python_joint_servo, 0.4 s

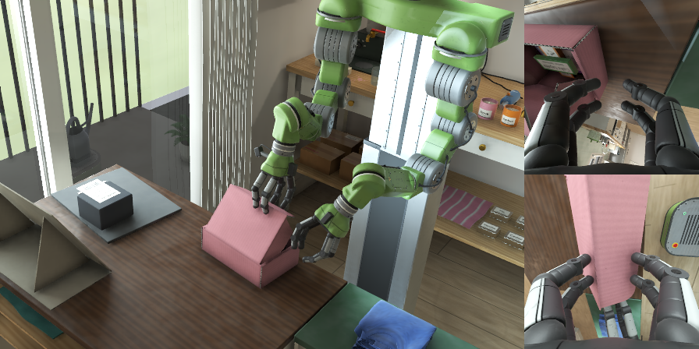R joints -23 -9 76 55 49 -141 -106, 530 -33 1054, 24 1 -97, -97 -1 -24, 55, tips 18 -36 146, 18 35 147, -18 36 146, -18 -36 147. L joints 0 -25 61 79 51 -102 -57, 549 111 985, 47 -33 -81, 13 94 -31, 30, tips 18 23 146, 18 -23 147, -18 -23 147, -18 23 147. Torso joints 777. Base. Camera 1582 866 1968, -64 -57 -51, -69 73 5
right.servo_j([-0.397, -0.149, 1.324, 0.961, 0.855, -2.453, -1.849])
right.gripper.move(0.055)
right.move_thumb(0.018, -0.036, 0.146)
right.move_index(0.018, 0.035, 0.147)
right.move_middle(-0.018, 0.036, 0.146)
right.move_ring(-0.018, -0.036, 0.147)
left.servo_j([-0.007, -0.440, 1.066, 1.376, 0.891, -1.780, -1.002])
left.gripper.move(0.030)
left.move_thumb(0.018, 0.023, 0.146)
left.move_index(0.018, -0.023, 0.147)
left.move_middle(-0.018, -0.023, 0.147)
left.move_ring(-0.018, 0.023, 0.147)
torso.move(0.777)
base.move(0.000, 0.000, 0.000)

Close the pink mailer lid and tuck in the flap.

right.servo_j([-0.397, -0.155, 1.323, 0.969, 0.853, -2.449, -1.852])
right.gripper.move(0.053)
right.move_index(0.018, 0.033, 0.146)
right.move_middle(-0.018, 0.035, 0.147)
left.servo_j([0.114, -0.096, 1.006, 0.860, 1.431, -2.017, -0.962])
left.move_index(0.018, -0.023, 0.146)
